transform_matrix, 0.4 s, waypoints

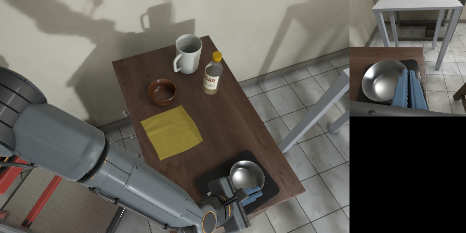R 803 228 71, 51 62 -60, 68 -72 -16, 3. Camera 659 -40 835, -20 46 -87, 91 41 1
matrix: 0.533 0.678 0.506 0.803 0.326 -0.716 0.617 0.228 0.781 -0.164 -0.603 0.071; gripper: 0.003

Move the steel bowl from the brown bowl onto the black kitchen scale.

matrix: 0.534 0.679 0.504 0.804 0.326 -0.715 0.618 0.228 0.780 -0.166 -0.603 0.070; gripper: 0.042
